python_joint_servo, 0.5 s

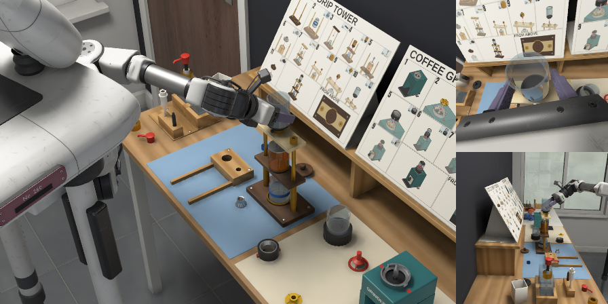R joints -51 99 83 137 133 78 96, 729 -133 297, 81 -14 -57, -16 -99 1, 67. Torso joints 672. Camera -439 -973 1329, 59 51 -62, 62 -78 -5
arm.servo_j([-0.892, 1.722, 1.447, 2.389, 2.329, 1.362, 1.679])
arm.gripper.move(0.067)
torso.move(0.672)

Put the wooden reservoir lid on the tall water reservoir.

arm.servo_j([-0.944, 1.745, 1.342, 2.465, 2.199, 1.412, 1.695])
torso.move(0.673)
